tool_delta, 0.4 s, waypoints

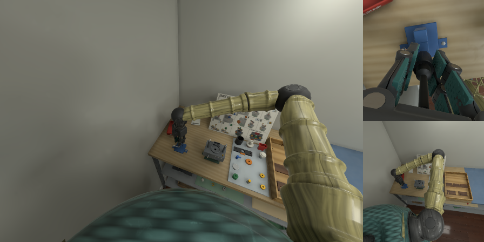R -12 675 470, 0 100 0, 67 0 -74, 26. Base. Head 3 46. Camera 1661, 0 72 70, 100 0 0

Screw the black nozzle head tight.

R500501499500500507474 B500500500
